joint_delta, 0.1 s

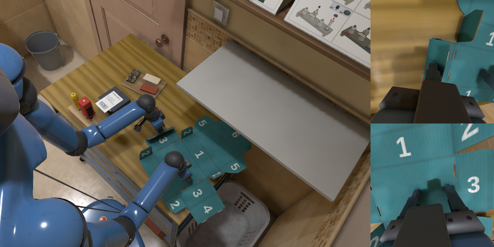R joints -28 12 81 -7 -78 24, 520 -13 18, 28 2 -96, 7 -100 0, 66. L joints 5 6 96 7 -90 -1, 515 225 55, 21 -11 -97, 5 -99 12, 0. Torso joints 775. Base. Camera 212 -401 1241, 31 43 -85, 87 -49 7

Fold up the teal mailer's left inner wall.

R502502478503517499500 L578510464572509431501 T499 B500500500
